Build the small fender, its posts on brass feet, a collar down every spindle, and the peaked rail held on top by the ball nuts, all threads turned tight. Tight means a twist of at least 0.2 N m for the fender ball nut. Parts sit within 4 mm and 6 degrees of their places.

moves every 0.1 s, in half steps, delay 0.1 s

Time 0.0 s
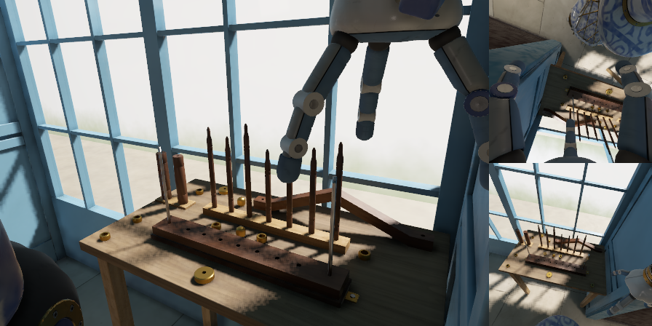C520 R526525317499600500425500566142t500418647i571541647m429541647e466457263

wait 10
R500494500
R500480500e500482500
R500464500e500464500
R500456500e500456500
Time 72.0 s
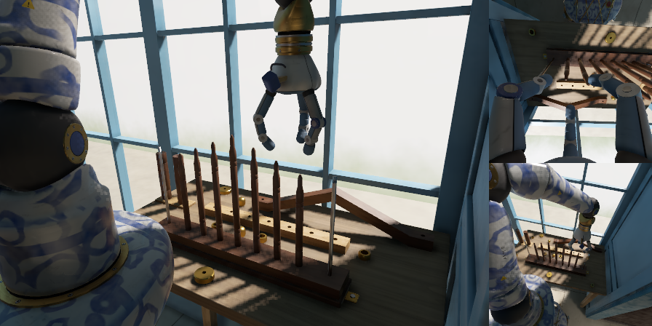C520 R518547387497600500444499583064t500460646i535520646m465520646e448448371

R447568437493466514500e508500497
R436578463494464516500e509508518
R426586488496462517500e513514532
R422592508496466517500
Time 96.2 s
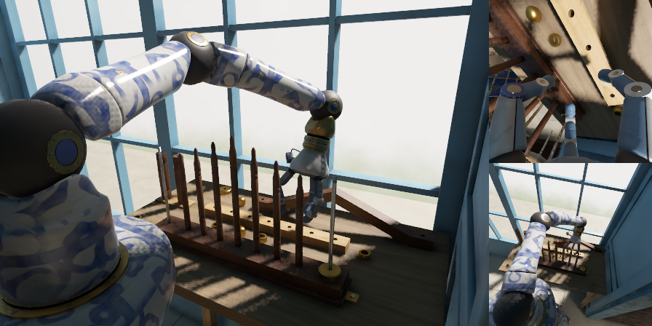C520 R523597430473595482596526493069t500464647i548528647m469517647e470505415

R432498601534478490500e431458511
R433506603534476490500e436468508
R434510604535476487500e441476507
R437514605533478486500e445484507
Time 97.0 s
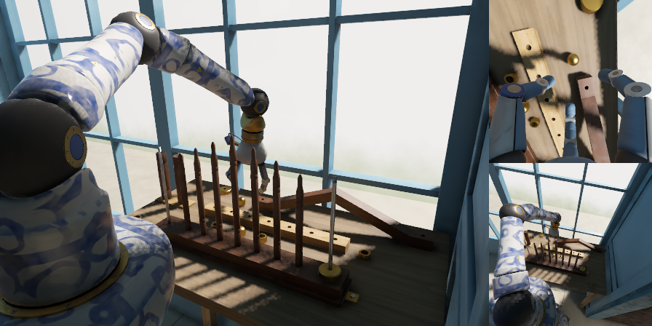C520 R495601476492597522594500533069t500464647i548528647m469517647e445499419

R442520606524482485500
R444520605520486487500
R448520600517488486500
R458516582512492490500
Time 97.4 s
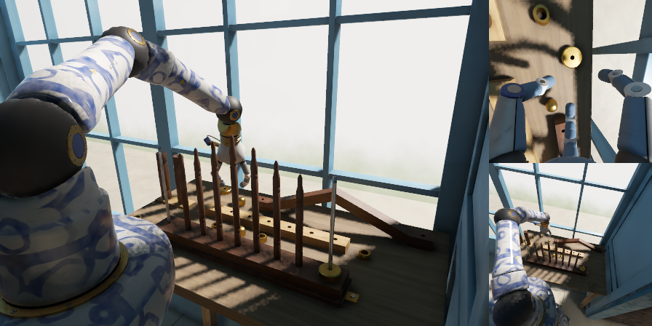C520 R483606499499594535589485542069t500464647i548528647m469517647e439507422

R468512561
R482510538
R493508519
R497506507
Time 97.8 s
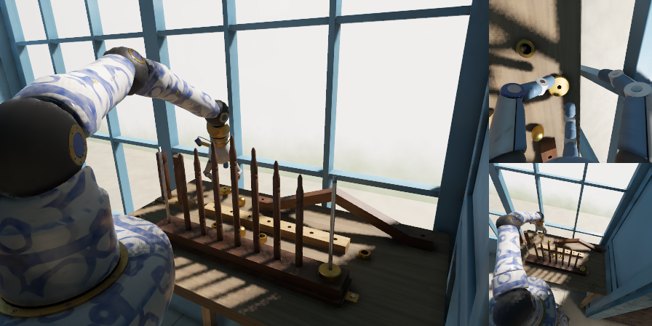C520 R478608508501593537589482543069t500464647i548528647m469517647e439514423

R501506502
hold
hold
hold
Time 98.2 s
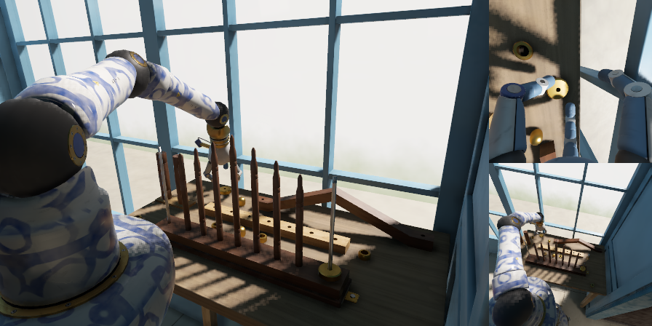C520 R479609509501593537589482543069t500464647i548528647m469517647e439515423

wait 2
R499510498t500496500i487493500m496503500e497510502
R499520498e497516502
R500526500i489494500e503516501
R503526501e503520501
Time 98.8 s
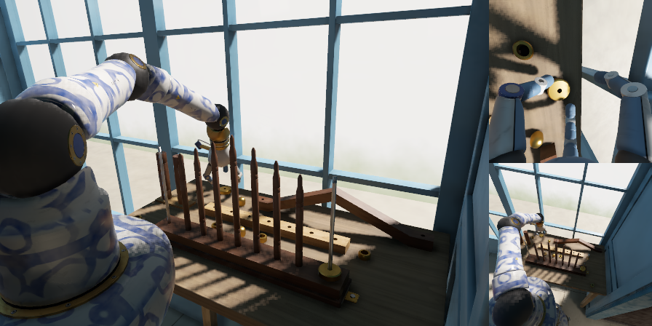C520 R478612508501593537589482543066t500461647i538522647m466520647e439517424

R502522499t500499500e503516501
R499512498
R499506498
R500502500
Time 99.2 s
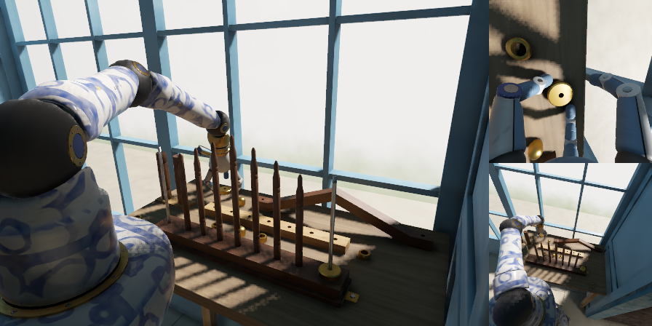C520 R479616508501593537589482543065t500460646i535521647m465520647e439519424

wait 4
R500500500
hold
hold
hold
Rt500517500i513508500m513492500
Rt500518500
hold
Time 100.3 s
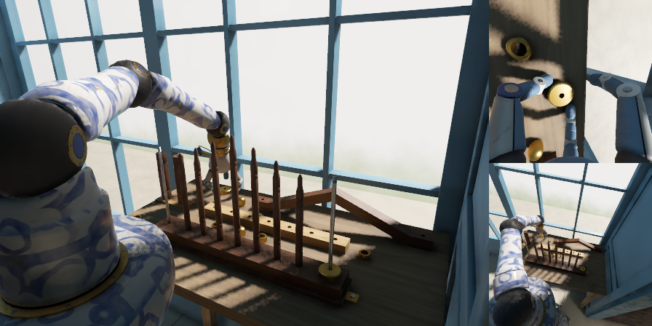C520 R479616508501593537589482543060t500468647i541524647m471517647e439520424

hold
Rt500505499m505492498
hold
hold
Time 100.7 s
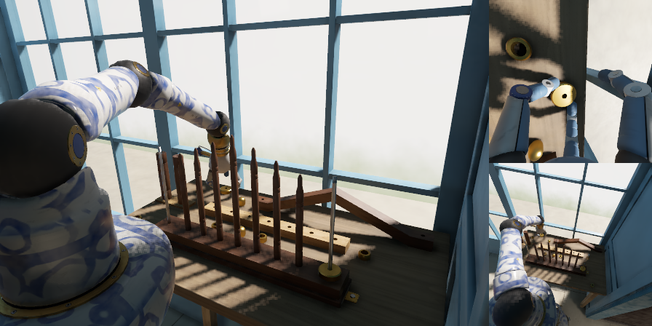C520 R479616508501593537589482543063t500471648i548528647m472519648e439519424

hold
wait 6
R500484500
R500470500
R499462498
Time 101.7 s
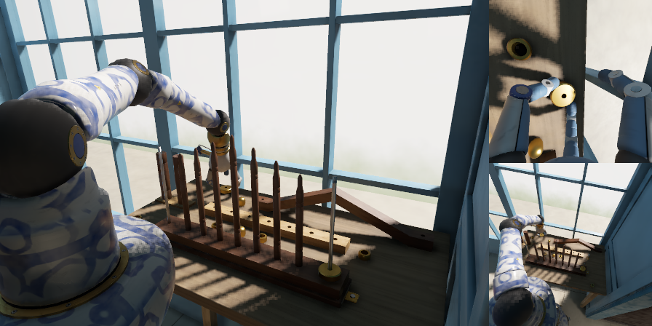C520 R479613508501593537589482543063t500471648i548528647m472518648e439517424

R498460494
R492456484
R485450469500502500500
R478434455500506500500e454422477
